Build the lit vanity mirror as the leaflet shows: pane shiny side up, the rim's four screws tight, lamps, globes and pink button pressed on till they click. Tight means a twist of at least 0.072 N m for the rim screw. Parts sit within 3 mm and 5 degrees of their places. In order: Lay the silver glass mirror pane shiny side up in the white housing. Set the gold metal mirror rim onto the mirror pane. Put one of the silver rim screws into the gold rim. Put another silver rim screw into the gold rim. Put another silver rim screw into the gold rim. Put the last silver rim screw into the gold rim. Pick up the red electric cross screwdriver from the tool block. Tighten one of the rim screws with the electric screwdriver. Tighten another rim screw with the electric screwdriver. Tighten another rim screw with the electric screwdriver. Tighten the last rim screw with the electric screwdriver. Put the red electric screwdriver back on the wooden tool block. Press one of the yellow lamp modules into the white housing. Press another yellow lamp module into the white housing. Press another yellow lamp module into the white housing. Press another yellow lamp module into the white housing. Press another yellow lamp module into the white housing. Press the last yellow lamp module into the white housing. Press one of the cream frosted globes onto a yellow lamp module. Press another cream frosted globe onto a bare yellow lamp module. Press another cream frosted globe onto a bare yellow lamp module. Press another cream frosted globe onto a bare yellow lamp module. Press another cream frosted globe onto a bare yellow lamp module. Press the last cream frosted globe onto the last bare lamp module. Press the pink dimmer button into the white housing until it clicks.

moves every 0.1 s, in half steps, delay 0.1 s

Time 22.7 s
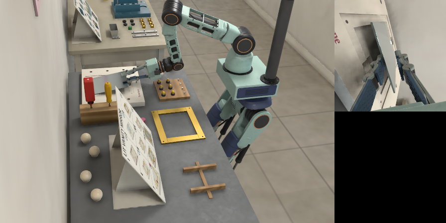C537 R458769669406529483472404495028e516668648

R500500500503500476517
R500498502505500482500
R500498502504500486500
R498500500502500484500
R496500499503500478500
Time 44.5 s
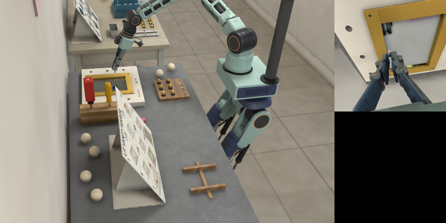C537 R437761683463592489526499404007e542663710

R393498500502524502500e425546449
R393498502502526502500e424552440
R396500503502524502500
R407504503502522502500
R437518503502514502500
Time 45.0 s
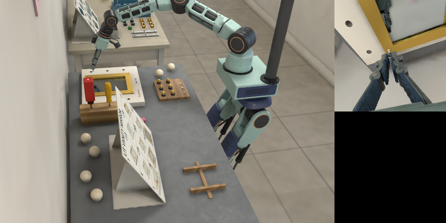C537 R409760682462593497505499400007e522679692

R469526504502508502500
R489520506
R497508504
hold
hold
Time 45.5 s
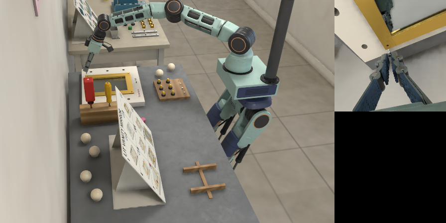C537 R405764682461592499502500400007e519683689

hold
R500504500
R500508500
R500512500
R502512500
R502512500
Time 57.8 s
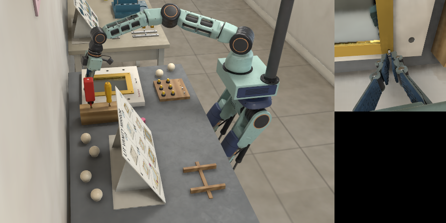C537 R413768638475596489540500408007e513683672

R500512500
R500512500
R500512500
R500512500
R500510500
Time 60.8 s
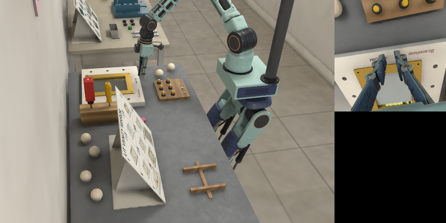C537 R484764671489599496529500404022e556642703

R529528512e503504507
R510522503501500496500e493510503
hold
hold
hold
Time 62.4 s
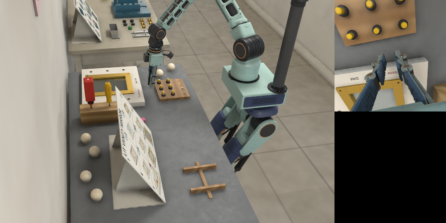C537 R493768651491600497528499404022e562643680

B499519500
B500512500
hold
hold
hold
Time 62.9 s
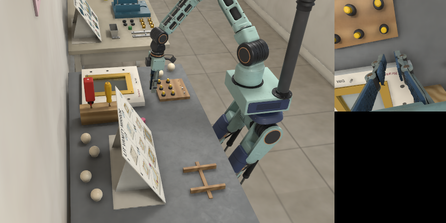C537 R495768644491600497528499404022e564643675

hold
hold
hold
R523496509500502498500
R547492521
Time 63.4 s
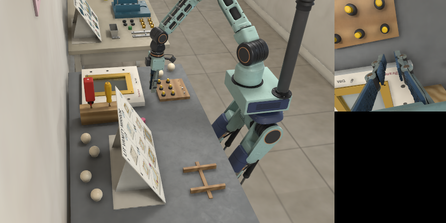C537 R496767645492600497528499404022e565642675

R572486533503502496500
R587484539503504494500e566466502
R599484545501506492500
R600484547501506492500
R595486542501504492500
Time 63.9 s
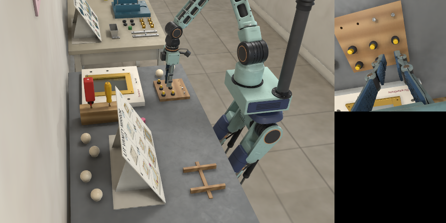C537 R520763656496600499524500403022e584632674

R584492536503504492500e560478489
R559510527e533494499
R530524515501502496500e501506508
R510520503e491508509
R502506500e493504503
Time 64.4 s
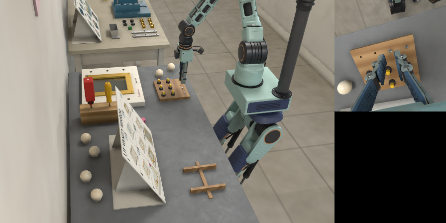C537 R533765662499600500522500402022e591630674

Re498500500
hold
hold
hold
R500514500
R502528500
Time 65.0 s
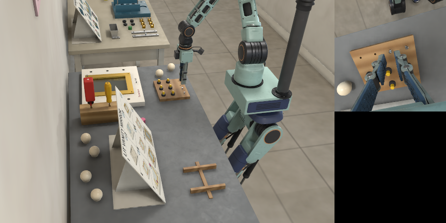C537 R533766662500600500521500402022e590630674

R502534500
R502532500
R500526498
R500520498500500498500
R500512500
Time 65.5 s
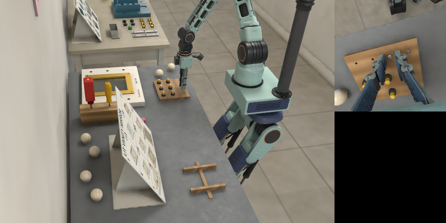C537 R534774662500600500522500402022e584634677

R500504500500500500500
hold
R502500500500500500478
R500500500
hold
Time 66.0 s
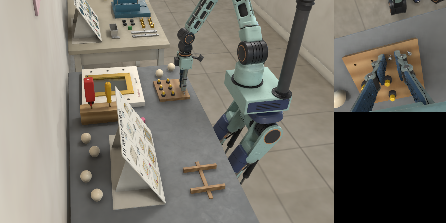C537 R534775662501600500522500402016e584634677

hold
hold
hold
hold
hold
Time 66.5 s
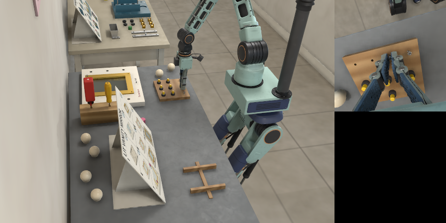C537 R534775662501600500522500402008e584634677

R500484500
R498468502
R489456504
R472452512e525494498
R444466524e497516518
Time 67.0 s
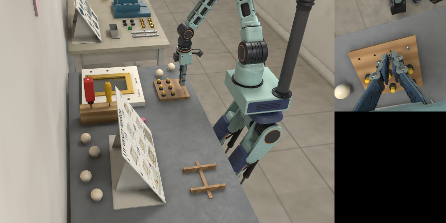C537 R531766663500600500522500402008e589631675

R418486535e467534534
R405496541e450542535
R403496540e449544529
R407494539e450542523
R405494539e447544518
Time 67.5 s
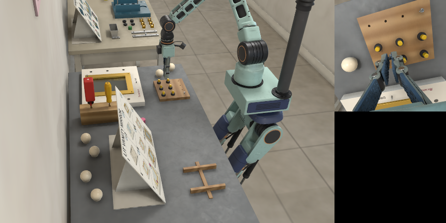C537 R507763673501600499522499402008e577643683

R403496540
R405496541
R405494541
R405494541
R405494541e439558499
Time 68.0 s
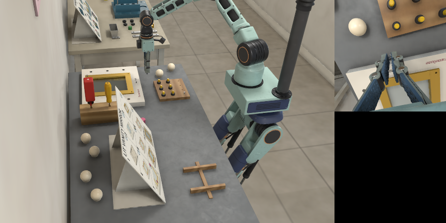C537 R481762683502600499522499402008e560656685

R407494539
R412498538
R420504533
R448516523
R476524511
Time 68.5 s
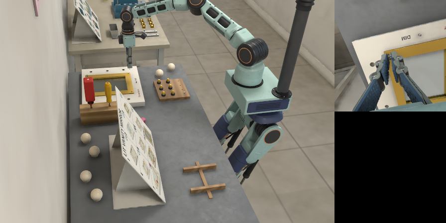C537 R460763692502600499522499402008e544673681

R491518505
R498506502500500502500
hold
hold
hold
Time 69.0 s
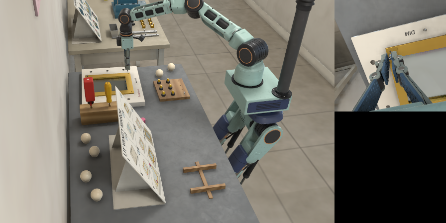C537 R459765692500600500522500402008e543674681

R500502500
R500506500
R502510498
R502510498
R502510500
R502510500
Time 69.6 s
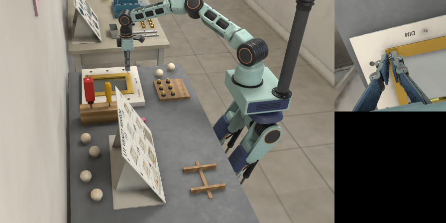C537 R459767692500600500522500402008e543675681

R504512499
R502512498
R500510500
R500510500
R500512500
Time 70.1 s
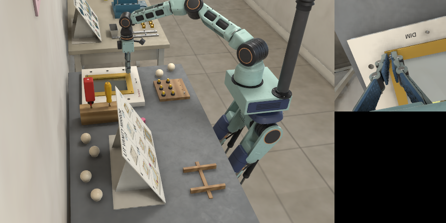C537 R459770692501600500522500402008e543676682

R500512500
R498508500
hold
hold
R500500498502500500514
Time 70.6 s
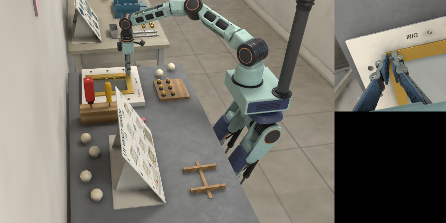C537 R459772692501600500522500402008e543677682

R500500498500500500513
R500500500500500500500
hold
hold
hold
R500482500
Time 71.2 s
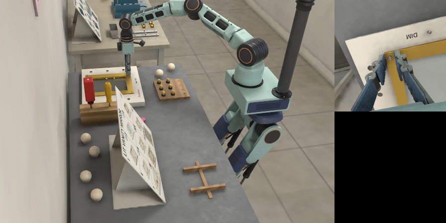C537 R459772692500600500522500402021e543676682

R505464497500500500503e510484503
R524460485
R550468475
R572478462
R584490454
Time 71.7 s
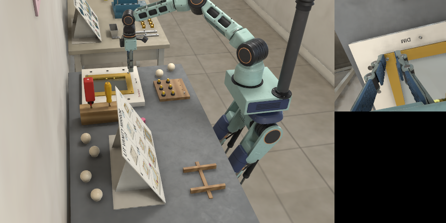C537 R467764688500600501522501402024e552664684

R592498449
R592498449e564442503
R593496447e561446499
R590496449e556446490
R590498449e555448484
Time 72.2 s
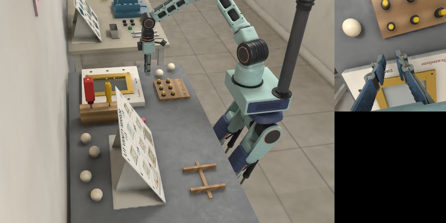C537 R492763675500600501522501402024e569647683

R590498451e552452479
R590496451e550452475
R588496448e549454471
R590498449e549454467
R588498450e546456462
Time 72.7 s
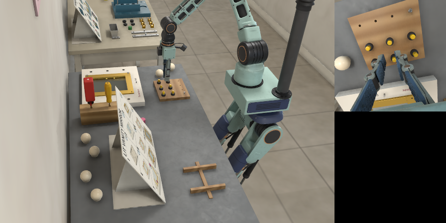C537 R517762661500600501522501402024e583633675

R584500452e542460462
R577504457e534468464
R548516473e511488483
R522526487e490504503
R507520497
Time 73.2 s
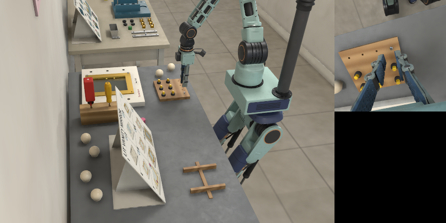C537 R535764651500600500521500402024e589627668

hold
R500500500
hold
hold
hold
R500520500
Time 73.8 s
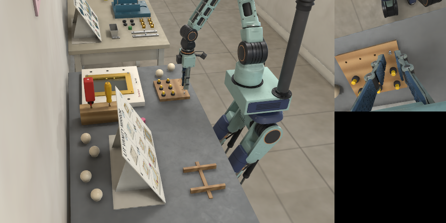C537 R536766651500600500522500402024e588627668

R500540500
R498544500
R500534500
R500520500502500502500
hold
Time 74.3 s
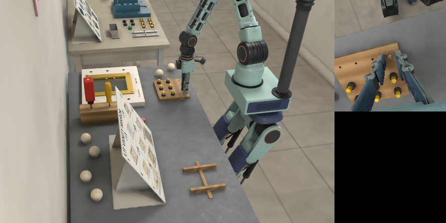C537 R536775651501600500522500402024e580631671

hold
R502498500500500500476
hold
R500500500
hold
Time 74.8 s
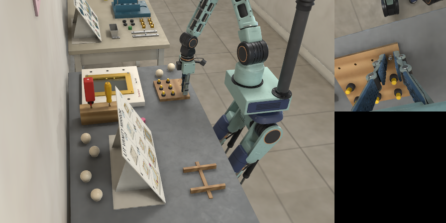C537 R536775651500600500522500402009e580631671

hold
hold
hold
hold
R500484500
R500466500e531486494
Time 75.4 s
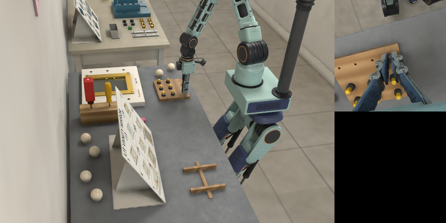C537 R536774651500600500522500402008e581630670

R498448500e544480488
R486438500
R452452497
R416476496
R396492495e437538531
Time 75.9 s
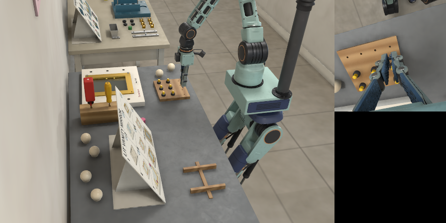C537 R529761651500600500522501402008e585628669

R395496497e431544528
R395498497e431542518
R396498495e432542510
R396498495
R396498495
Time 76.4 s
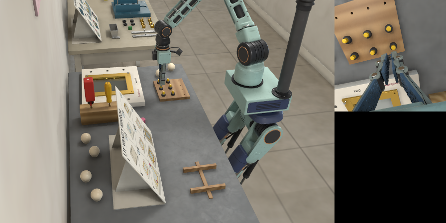C537 R500761649501600500522500402008e565641674

R398498495
R398498495e434550494
R404502496
R411508497
R442518498
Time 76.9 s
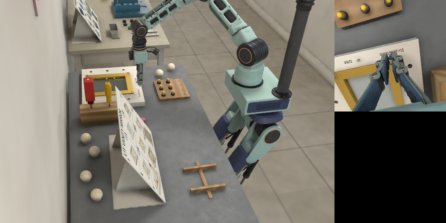C537 R473761647501600500522500402008e547655671

R474526500
R492518501
hold
hold
hold
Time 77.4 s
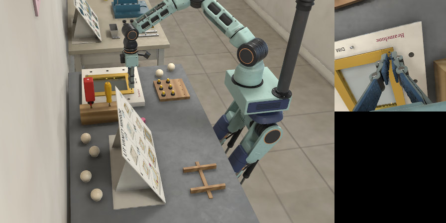C537 R467765647500600501522501402008e544657670

hold
hold
R500504500
R500510502
R500512502
R500512500
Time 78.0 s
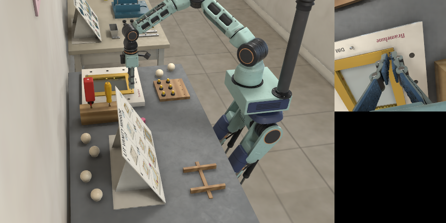C537 R467766647500600500522500402008e544658670

R502512500
R502512500
R500512500
R500510500
R500510500
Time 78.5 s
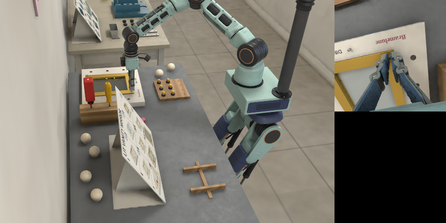C537 R468770647500600500522500402008e543660670

R500512500
R498512500
R500508502
hold
R500500500
